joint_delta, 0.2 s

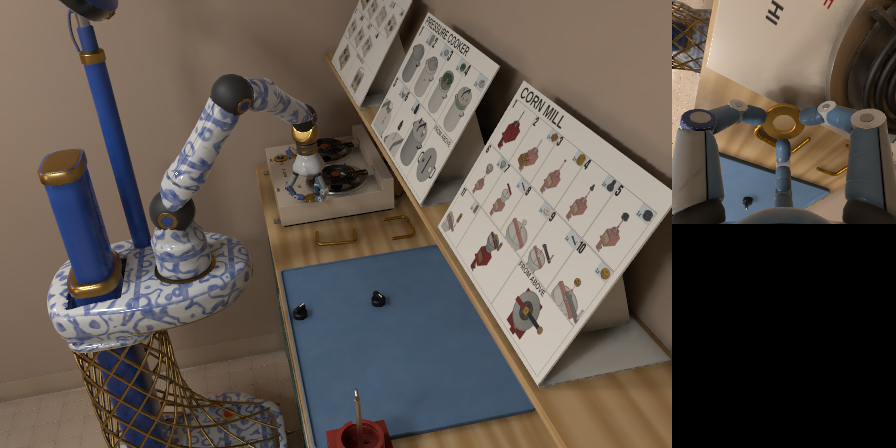R joints 12 30 51 110 -29 54 54, 432 205 94, 0 0 -100, 100 0 0, 40, tips 0 -29 133, 24 13 133, -24 13 133. Torso joints 551. Base. Camera 263 -1512 1034, 11 85 -52, 98 -18 -8

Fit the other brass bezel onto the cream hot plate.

R433509513481496518573485t500503499i494497497m506498498 B500500500
